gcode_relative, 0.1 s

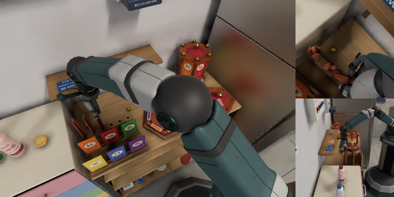R 588 -235 147, -38 47 -80, 50 -62 -60, 4, tips 19 55 117, 24 77 94, 4 71 102. Base. Camera 317 54 730, 13 -58 -80, -98 -20 -1

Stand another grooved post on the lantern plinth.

G91 G1 X0.0 Y0.0 Z0.0 A0.0 B0.0 C0.0 S0.0
